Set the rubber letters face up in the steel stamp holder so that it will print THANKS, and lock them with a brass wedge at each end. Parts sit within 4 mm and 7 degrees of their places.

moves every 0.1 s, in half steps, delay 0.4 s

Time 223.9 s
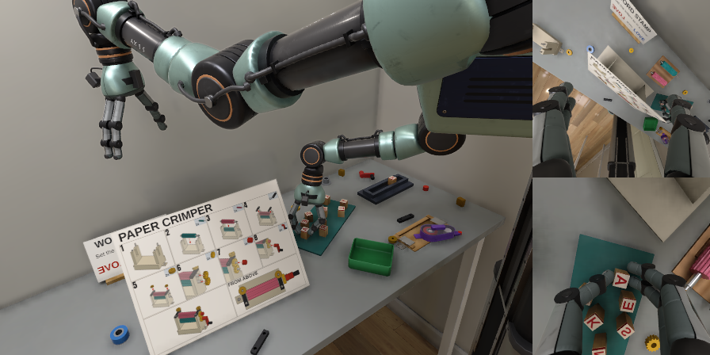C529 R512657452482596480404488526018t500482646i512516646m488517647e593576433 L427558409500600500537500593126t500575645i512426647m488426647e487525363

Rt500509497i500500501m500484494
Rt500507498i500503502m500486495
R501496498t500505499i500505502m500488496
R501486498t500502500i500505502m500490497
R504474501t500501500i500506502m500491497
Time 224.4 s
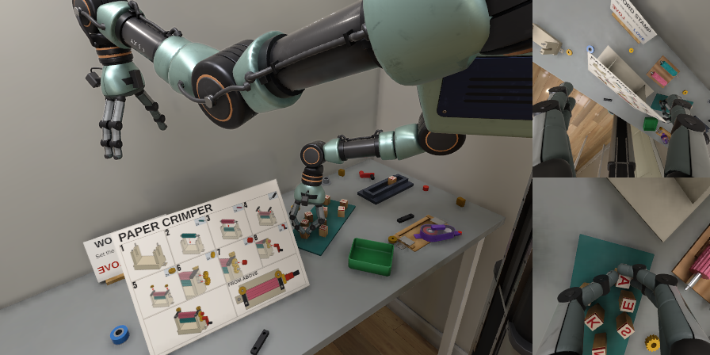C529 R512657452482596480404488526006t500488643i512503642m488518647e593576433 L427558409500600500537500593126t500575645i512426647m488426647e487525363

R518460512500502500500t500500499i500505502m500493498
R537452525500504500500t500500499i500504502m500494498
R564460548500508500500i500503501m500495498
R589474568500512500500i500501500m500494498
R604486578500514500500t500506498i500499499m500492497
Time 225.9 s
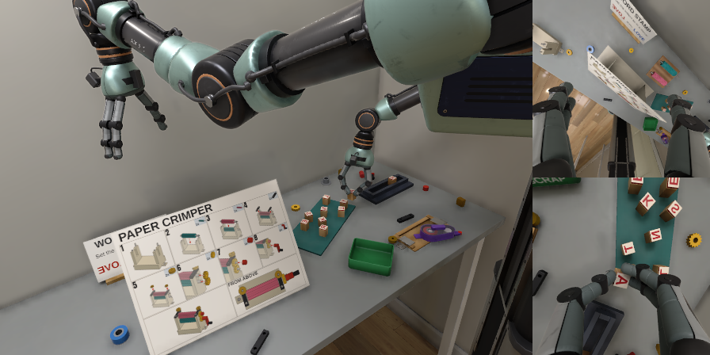C529 R559646488478596485414488549011t500485645i512508644m488516647e630538473 L427558409500600500537500593126t500575645i512426647m488426647e487525363

R584504561501512498500
R563506543m500495498
R544510528500504500500m500494498
R523510513t500504499i500499500m500493498
R511508506t500506498
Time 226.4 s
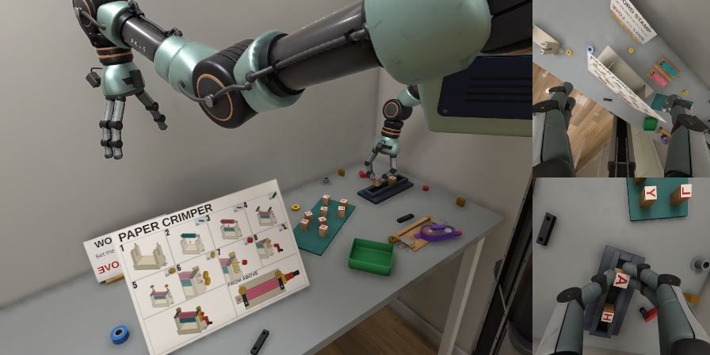C529 R585647509476596488421488560013t500484645i512510645m488516647e631527480 L427558409500600500537500593126t500575645i512426647m488426647e487525363

Ri500498499
R501500498
Rt500504499i500500499
Rt500503499i500501500m500494498
hold
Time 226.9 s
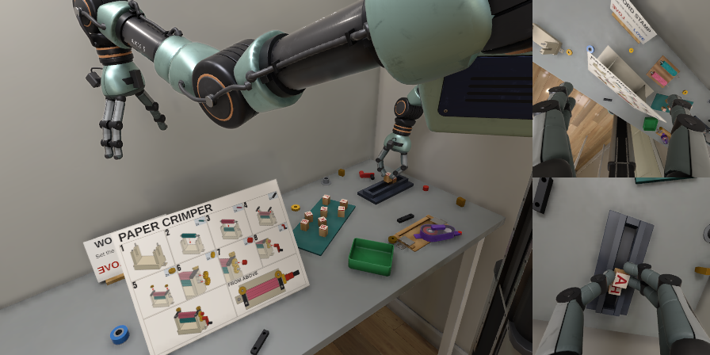C529 R593650515476596489423488562013t500484645i512511646m488516647e631531478 L427558409500600500537500593126t500575645i512426647m488426647e487525363

Ri500501501m500493498
R501498496502500501500t500504499
R502498494507498504500
R504498493511494506500
R505500494t500503499m500494498
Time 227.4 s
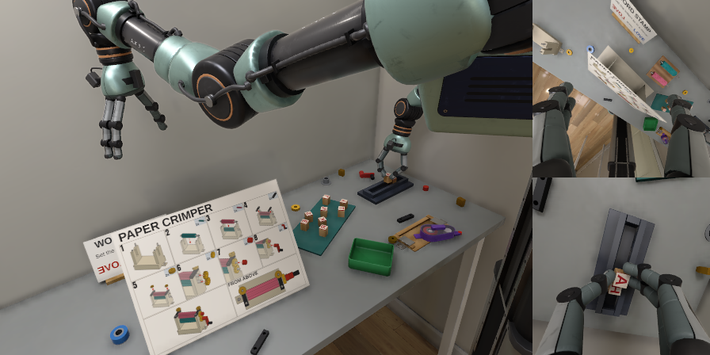C529 R593650515476596489423488562013t500484645i512511645m488516647e631531477 L427558409500600500537500593126t500575645i512426647m488426647e487525363

R503504497504498501500i500501500m500495498
R501508498t500502499
R503510497m500496498
R503510497
R503510497t500504499i500499500m500495499
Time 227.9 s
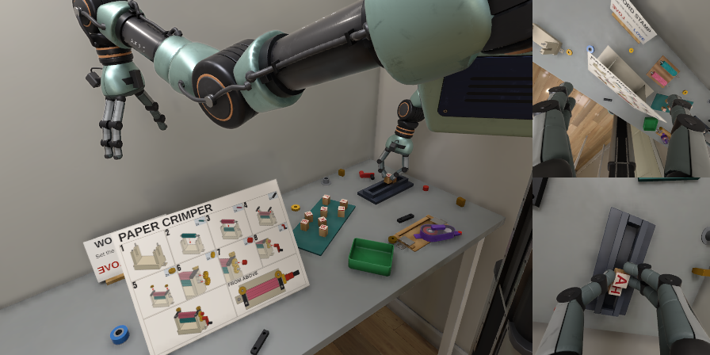C529 R593651514474596494421482559013t500484646i512511646m488516647e632531477 L427558409500600500537500593126t500575645i512426647m488426647e487525363

R501508498t500506498i500498499m500493498
R503506500t500507498i500497499m500492498
R503504500
Rt500505498i500499500m500493498
Rt500503499i500501501m500494498
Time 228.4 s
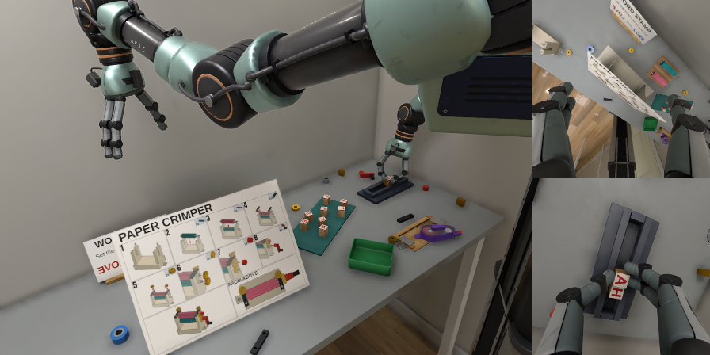C529 R593654514474596494422482559013t500484645i512511646m488516647e632535474 L427558409500600500537500593126t500575645i512426647m488426647e487525363

R503498497t500502499i500502501
Rt500501500i500502501m500495499
Ri500502501m500496499
hold
Rt500501499i500501500m500497499
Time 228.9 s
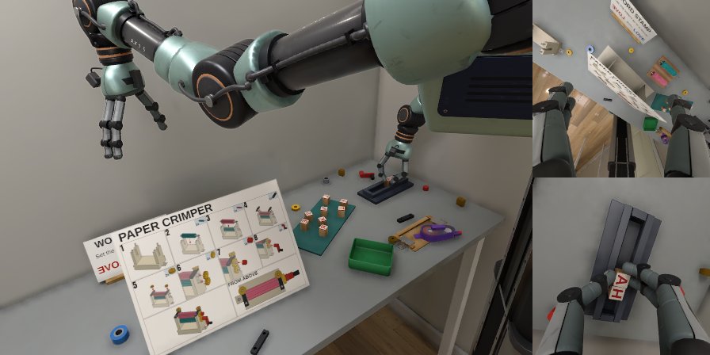C529 R593655515474596494421482559012t500484645i512510646m488516647e631536474 L427558409500600500537500593126t500575645i512426647m488426647e487525363

Rt500501500m500499500
R500498497t500499500m500501500
Rt500498500i500502500m500502500
R501494498t500497500i500503500m500504500
R501482498t500495500i500505500m500505500
R497470495500498500500i500508500
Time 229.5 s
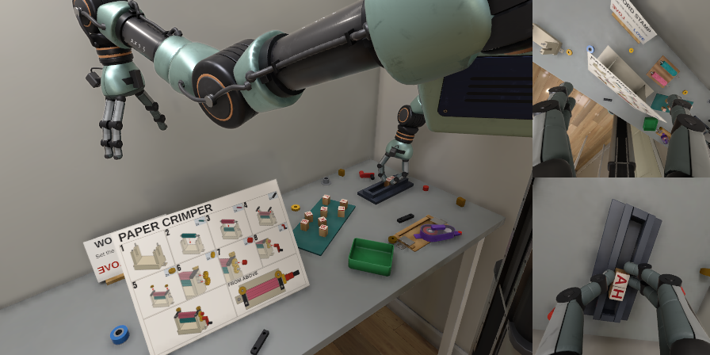C529 R593655515474596494421482559015t500483646i512512646m488517647e631536474 L427558409500600500537500593126t500575645i512426647m488426647e487525363

R471468479500492500500m500503499
R439474461497484500500m500501499
R409484447497474500500
R390490436498466499500
R382494429498460499500
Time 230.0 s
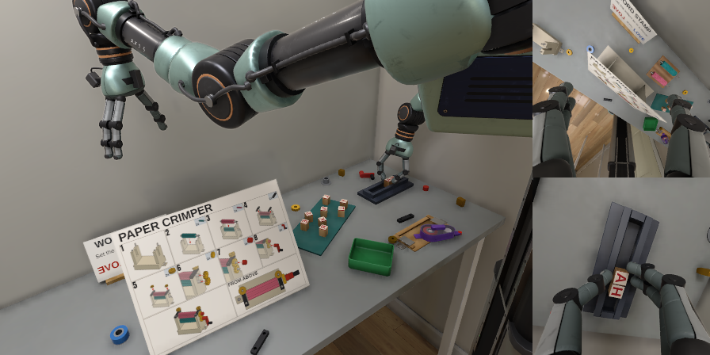C529 R593652514474596494421483558025t500478646i512518646m488522647e632531477 L427558409500600500537500593126t500575645i512426647m488426647e487525363

R385494429497458497500
R382496429497456497500i500501500
R382498429497456497500
R390500433497460497500
R399500438498466499500
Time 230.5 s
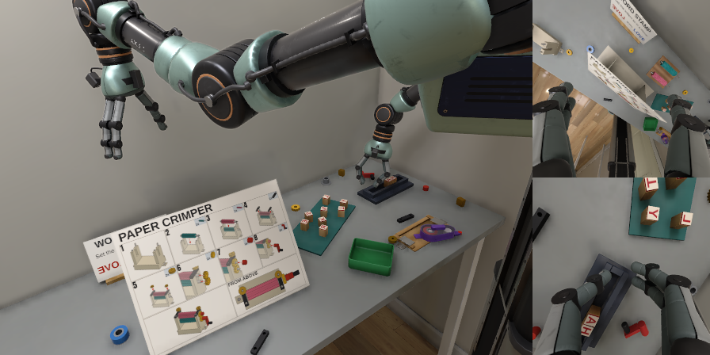C529 R567649499478596485408484535028t500477646i512521646m488522647e628541473 L427558409500600500537500593126t500575645i512426647m488426647e487525363

R418500449500474497500
R441502462500484497500
R463502475500490500500
R481502485
R495502493500498500500
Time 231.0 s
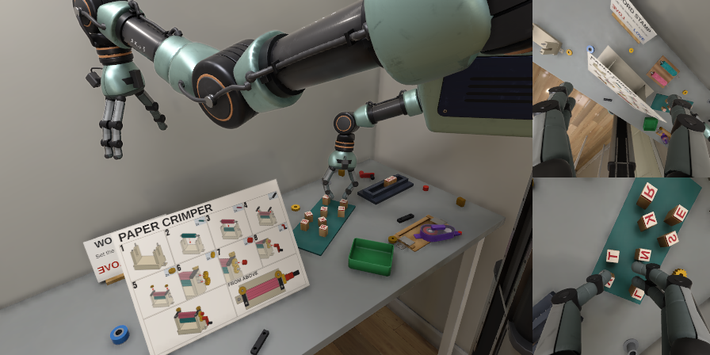C529 R538649482487596476401487501028t500477646i512522646m488522647e609563461 L427558409500600500537500593126t500575645i512426647m488426647e487525363

hold
R500498497
hold
hold
hold
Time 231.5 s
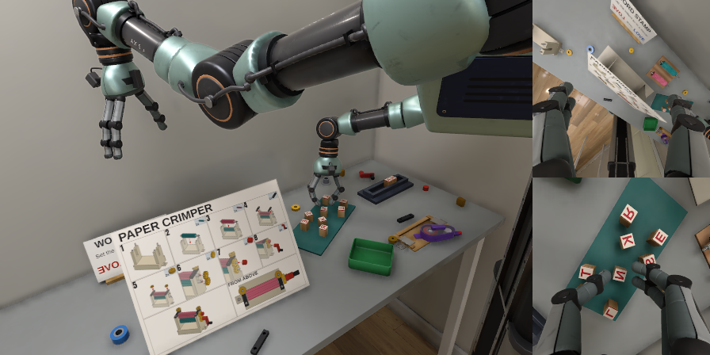C529 R531650478489596475401488494028t500477646i512522646m488522647e604567457 L427558409500600500537500593126t500575645i512426647m488426647e487525363

R501508498
R501518498
R500524497
R501524498
R501520498
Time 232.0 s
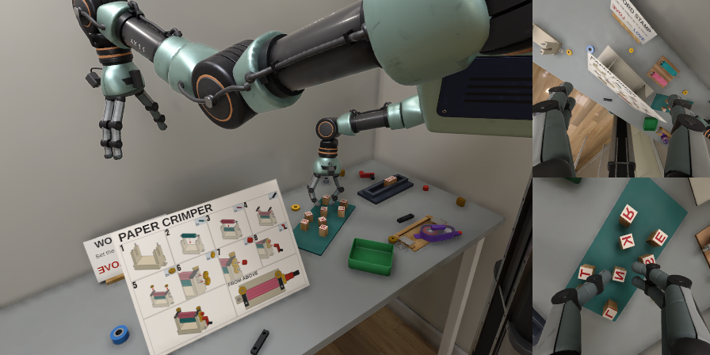C529 R531650478489596475401488495028t500477646i512522646m488522647e603567457 L427558409500600500537500593126t500575645i512426647m488426647e487525363

R501514498
hold
hold
hold
Rt500506499i500496500m500495500
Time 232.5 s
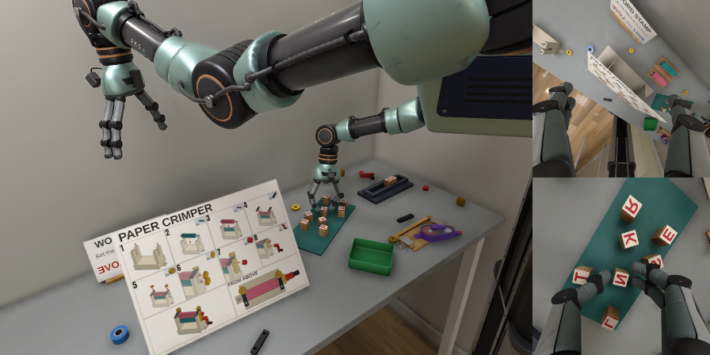C529 R531657478489596475401488495028t500477646i512522646m488522647e600569455 L427558409500600500537500593126t500575645i512426647m488426647e487525363

hold
hold
Rt500504500i500496500m500495500
Ri500496500
Rt500504499i500498500m500497499
Rt500513494i500492497m500490496
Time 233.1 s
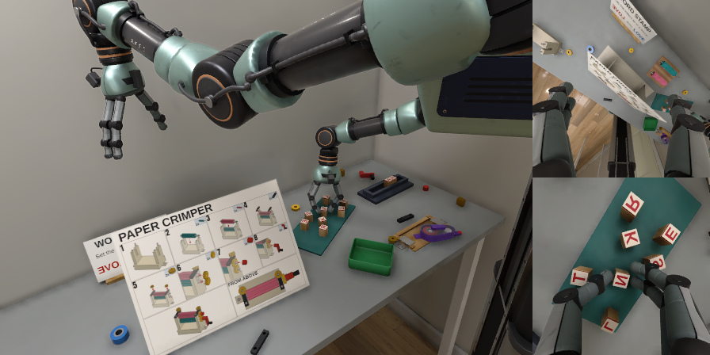C529 R531657478489596475401488495020t500482645i512519646m488519647e600569455 L427558409500600500537500593126t500575645i512426647m488426647e487525363

Rt500520490i500487494m500484493
Rt500515493i500490496m500486494
R500498497t500512495m500483494
Rt500509497i500499501
Rt500508497i500500501
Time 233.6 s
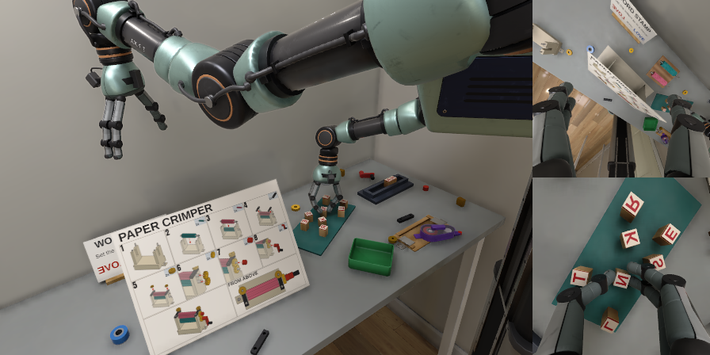C529 R531657478489596475401488495012t500486644i512513645m488517647e600569455 L427558409500600500537500593126t500575645i512426647m488426647e487525363

R501490498t500507497i500501501m500486495
R501478498t500506498i500503501m500487496
R513462506500504500500t500504498i500504501m500489496
R533450517500508500500t500503499i500505501
R562454532500518500500t500502499i500504501m500490497
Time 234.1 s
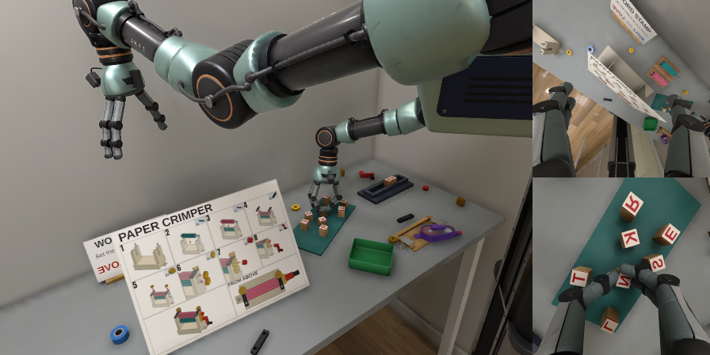C529 R531657478489596475401488495007t500488644i512506643m488519647e600569455 L427558409500600500537500593126t500575645i512426647m488426647e487525363

R593466550500530500500t500504499m500489496
R614482562500542500500t500507498i500499500m500488496
R619492566499546502500t500508497m500488496
R619496566499550502500
R619496566502550501500i500498500
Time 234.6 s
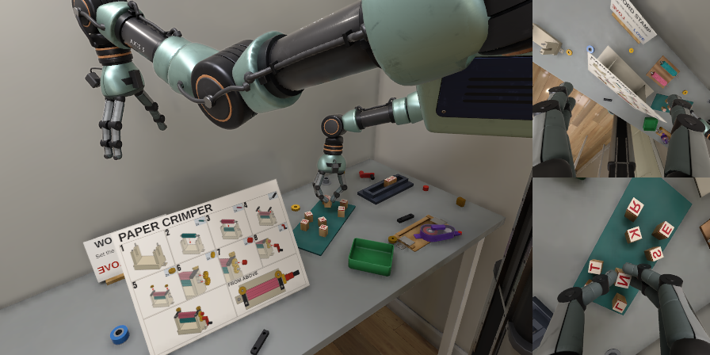C529 R539647483487596477401488504011t500486644i512511644m488518647e615557465 L427558409500600500537500593126t500575645i512426647m488426647e487525363

R614498562503546500500i500499500
R607502559501540498500t500506498i500500501m500489496
R587506548500530500500t500505498i500501500m500490497
R569510536500522500500i500502500m500491497
R540512520500512500500t500504499i500502501
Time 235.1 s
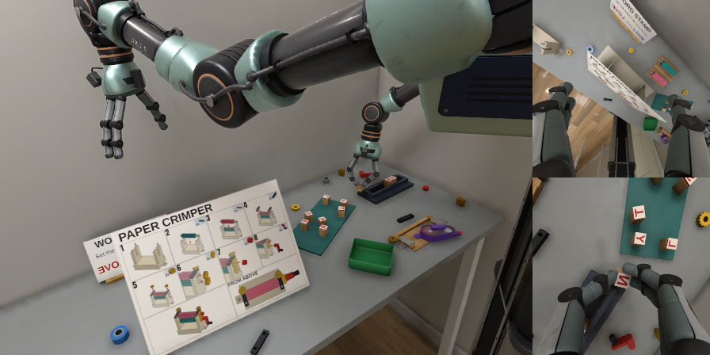C529 R570646501478596484412487545010t500486645i512509644m488518647e630531478 L427558409500600500537500593126t500575645i512426647m488426647e487525363

R522512508i500502501
R507508501m500490497
hold
Rm500492498
Rt500504499i500501500m500493498
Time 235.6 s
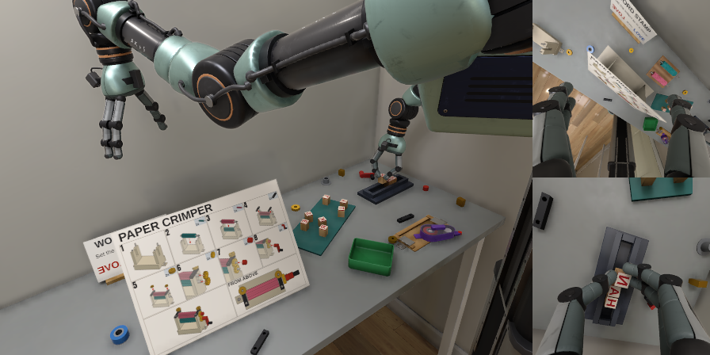C529 R588649512476596489423488562012t500486645i512511645m488518647e631530478 L427558409500600500537500593126t500575645i512426647m488426647e487525363

Rt500503499i500502500
Rm500494498
Rt500502499i500502501
R503500497503500503500
R505504497509496505500t500503499m500493498
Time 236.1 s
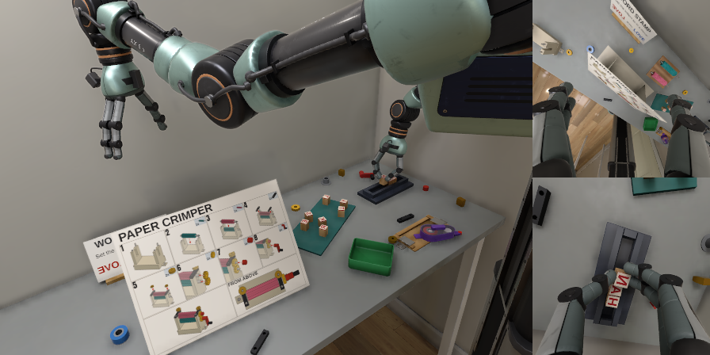C529 R588650512476596489423488562013t500485645i512512645m488517647e631531477 L427558409500600500537500593126t500575645i512426647m488426647e487525363

R507508495509494505500t500505499i500499500
R505510497506496502500t500505498
R503512497i500498499m500493497
R501512498t500504499i500499500m500493498
R501510498t500503499i500501500m500494498
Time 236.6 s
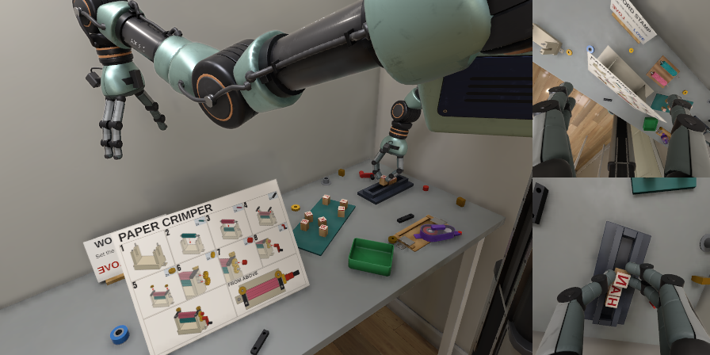C529 R588651512474596492422484560014t500484646i512514646m488517647e632531476 L427558409500600500537500593126t500575645i512426647m488426647e487525363

R503506500i500501500m500493498
R504504498m500494498
R504502498
hold
R501498498t500504499
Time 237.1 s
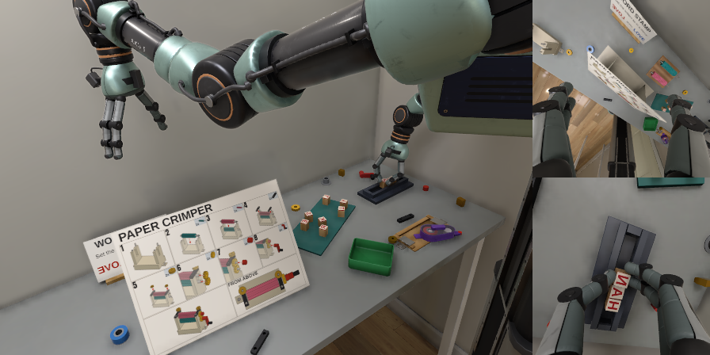C529 R589654512474596493421483559014t500484646i512513646m488517647e632536474 L427558409500600500537500593126t500575645i512426647m488426647e487525363

Ri500499500m500493498
hold
Rm500494498
Rt500502499m500497499
R501498498t500500499i500501500m500501500
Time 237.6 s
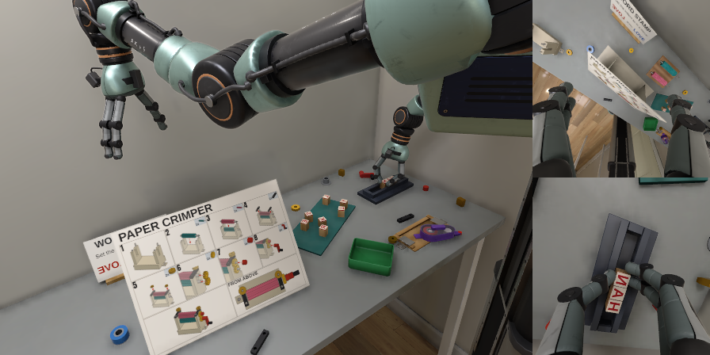C529 R589655512474596493421483559014t500484646i512513646m488517647e631537473 L427558409500600500537500593126t500575645i512426647m488426647e487525363

Rt500498500i500502500m500502500
R501496496t500497500i500504500m500503500
R501488496t500496500i500505500m500504500
R501476498t500494500i500506501m500504500
R489472491499506502500i500505501
R467474473499520502500i500504501m500501500
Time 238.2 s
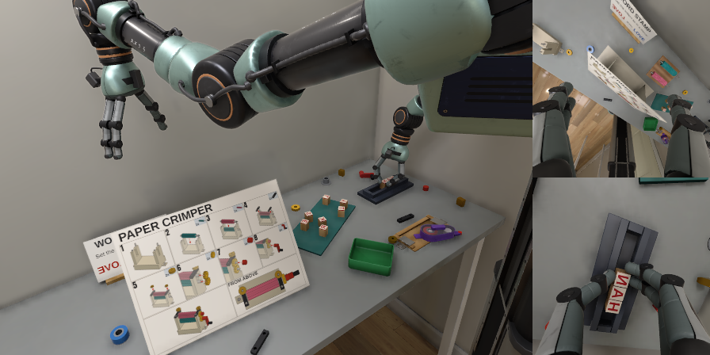C529 R589655512474596493421483559017t500483646i512514645m488519647e632537473 L427558409500600500537500593126t500575645i512426647m488426647e487525363

R453480459499532502500
R447486454497540503500i500502500
R449490455497542503500
R447494457497546503500
R449496458499546504500
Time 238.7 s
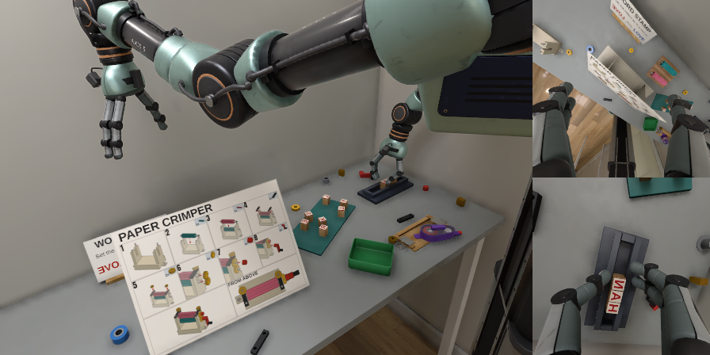C529 R583650508472596496430483569028t500477646i512521646m488522647e633529477 L427558409500600500537500593126t500575645i512426647m488426647e487525363

R450496459499548504500
R450496457497550503500
R444496454499556504500
R444498454499560504500
R440498451501564506500
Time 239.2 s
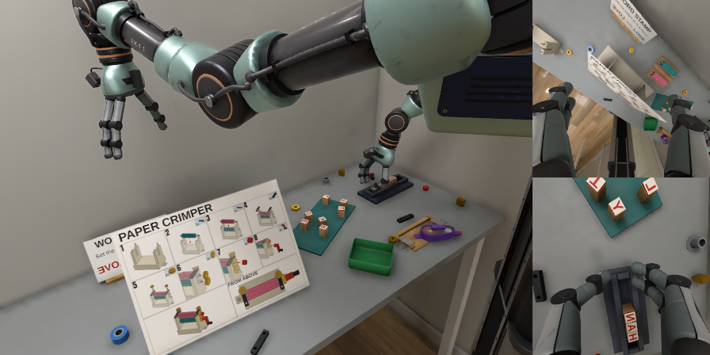C529 R570649497470595506461482591029t500477646i512522646m488522647e635533472 L427558409500600500537500593126t500575645i512426647m488426647e487525363

R435496450501566506500
R432496447502568507500
R432498447502568507500
R430500443503568505500
R431498446502564504500
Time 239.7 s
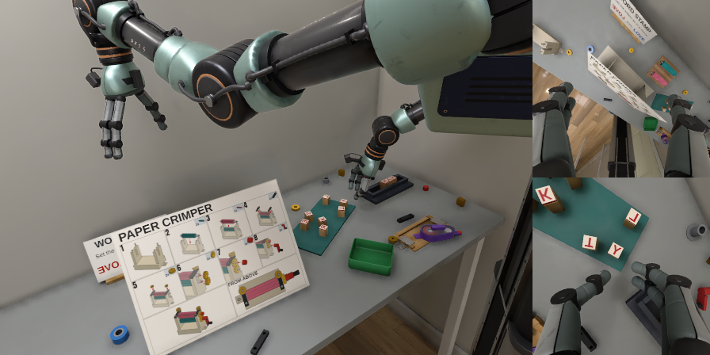C529 R554649486473594521515483597029t500477646i512522646m488522647e635550455 L427558409500600500537500593126t500575645i512426647m488426647e487525363

R429500445502560504500
R432502447503552503500
R443502453503540503500
R460500467503526503500
R475502480502516501500
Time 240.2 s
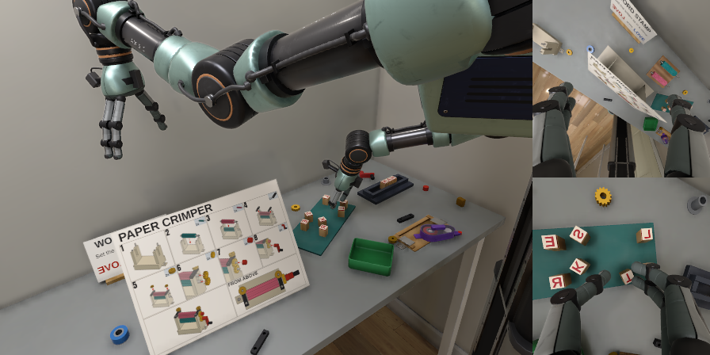C529 R537649473485593535567483572029t500477646i512522646m488522647e617571427 L427558409500600500537500593126t500575645i512426647m488426647e487525363

R490502490
R498502496500502500500
hold
hold
hold
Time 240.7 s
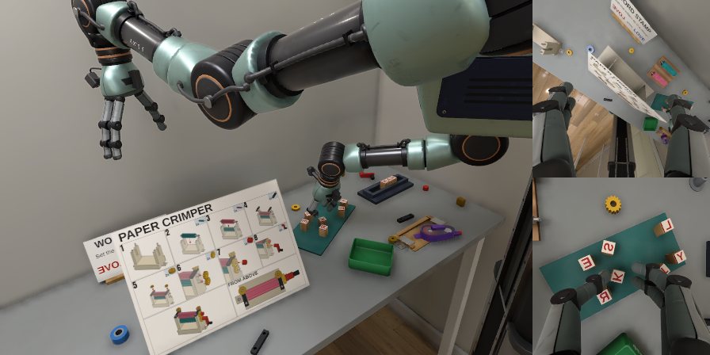C529 R527650465493592539582483555029t500477646i512522646m488522647e603575414 L427558409500600500537500593126t500575645i512426647m488426647e487525363

R500508497
R500518500
R500524500
R501524498
R501520498
R501514498
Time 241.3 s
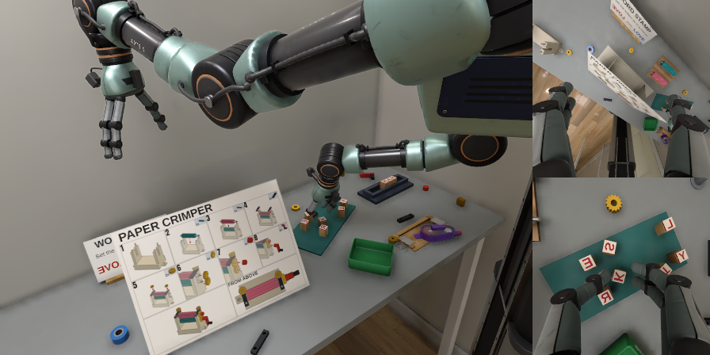C529 R526651465493592539582483555029t500477646i512522646m488522647e602576414 L427558409500600500537500593126t500575645i512426647m488426647e487525363

R501506498
hold
hold
Rt500506499i500496500m500494499
Rt500506499
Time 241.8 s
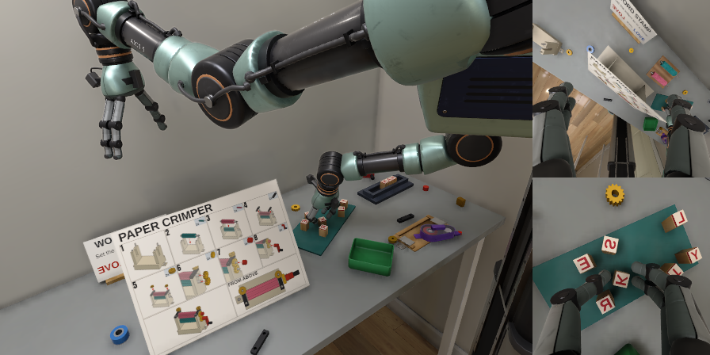C529 R526657465493592539582483555029t500477646i512522646m488522647e600576415 L427558409500600500537500593126t500575645i512426647m488426647e487525363

Rt500505500i500496500m500494499
Rt500504500i500495500m500496500
Rt500503499i500497499m500497499
Rt500513494i500490496m500489496
Rt500521489i500485493m500482492
Rt500519491
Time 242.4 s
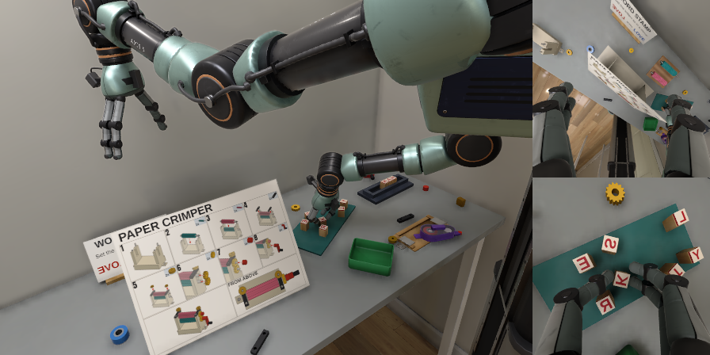C529 R526657465493592539582483555019t500482645i512518646m488517646e600576415 L427558409500600500537500593126t500575645i512426647m488426647e487525363

Rt500516493i500492497m500481492
Rt500513495i500497500m500478492
Rt500512495i500500501m500478491
Rt500511496m500481493
R501492498t500509496i500502501m500484494
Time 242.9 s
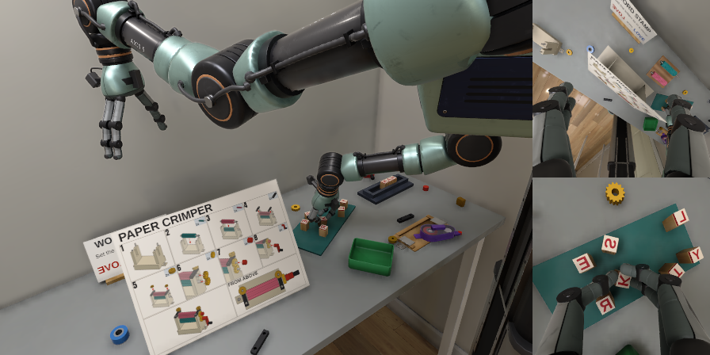C529 R526657465493592539582483555006t500489642i512504640m488518647e600576415 L427558409500600500537500593126t500575645i512426647m488426647e487525363

R501480498t500507497i500504502m500485495
R509464505500496500500t500506498i500505502m500487495
R524452515500486500500t500504499m500487496
R546454532500468500500t500504499i500503501
R567470547502450501500m500485495
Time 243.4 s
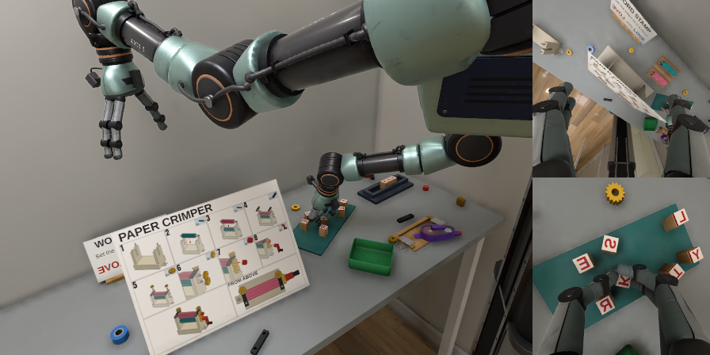C529 R526656465493592539582483555006t500488643i512503641m488518647e601576415 L427558409500600500537500593126t500575645i512426647m488426647e487525363

R577484555502440501500i500501501m500487496
R575490554500436500500t500505498i500501501m500489496
R571492553500432500500i500501501m500490497
R568496550500432500500t500504499i500502501m500491497
R564498548500434500500
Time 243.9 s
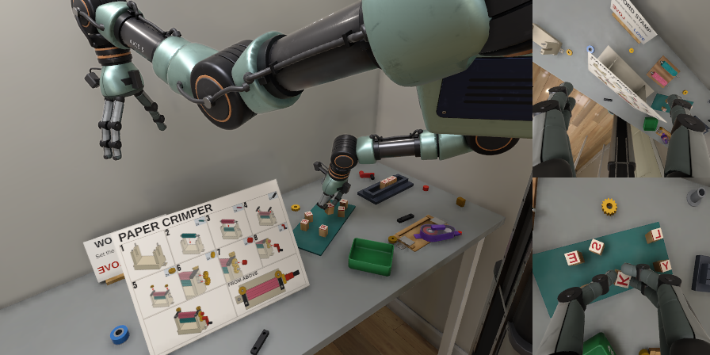C529 R537647473482592536564483575010t500486645i512508643m488517647e622568430 L427558408500600500537500593126t500575645i512426647m488426647e487525363

R563496546500432500500t500503499m500492497
R558496542500438500500i500502501
R548496536500450500500t500503499m500493498
R538498529500460500500t500503499
R537498525500462500500i500501500
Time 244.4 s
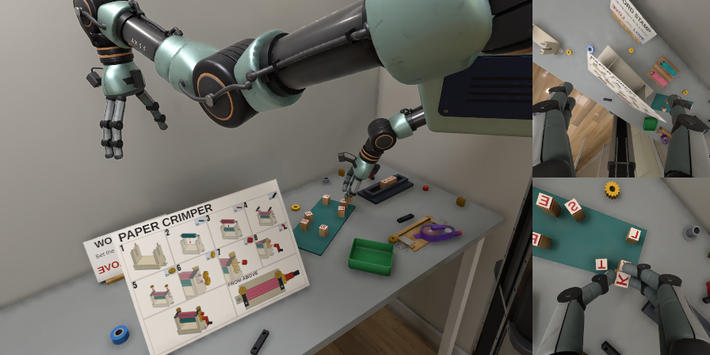C529 R554646486465592520510483598012t500485645i512510645m488517647e637543461 L427558409500600500537500593126t500575645i512426647m488426647e487525363

R536498522500464500500
R537498525500466500500t500503499i500501500
R534498525500468500500
R534498525500466500500
R540500527500462500500t500504499
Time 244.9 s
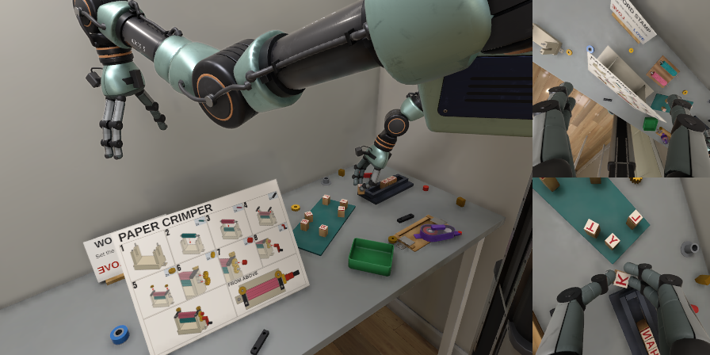C529 R565646495460592503469483594013t500484645i512512645m488516647e636531474 L427558409500600500537500593126t500575645i512426647m488426647e487525363

R547502534500460500500i500499500m500492498
R549504535502460501500
R543506533500466503500
R535510523500474500500i500501500m500494497
R521510512500486500500t500503499m500495498
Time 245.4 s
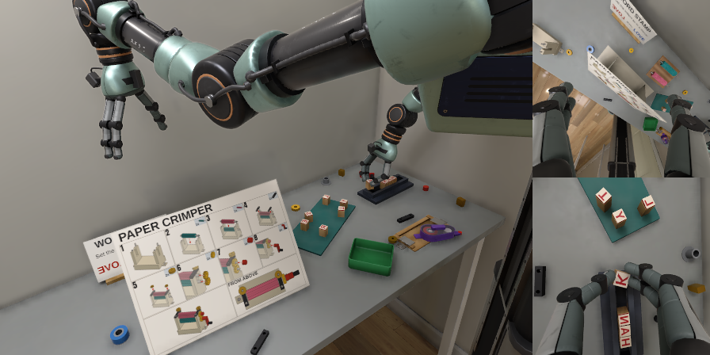C529 R575647502462592491442484580014t500484646i512512645m488516647e633529477 L427558409500600500537500593126t500575645i512426647m488426647e487525363

R509508502500492500500i500502501m500496499
R504502498m500496499
R503500497m500495498
hold
hold
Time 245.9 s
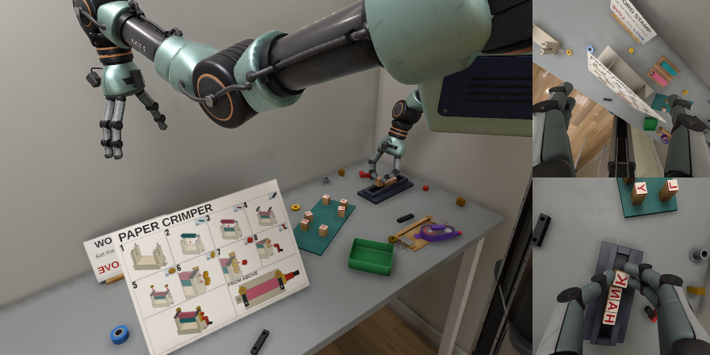C529 R584649509464591482426483565014t500483646i512512645m488516647e631534476 L427558409500600500537500593126t500575645i512426647m488426647e487525363

hold
R504500498504496501500
R506504499507494501500
R507508498
R504510498503498500500
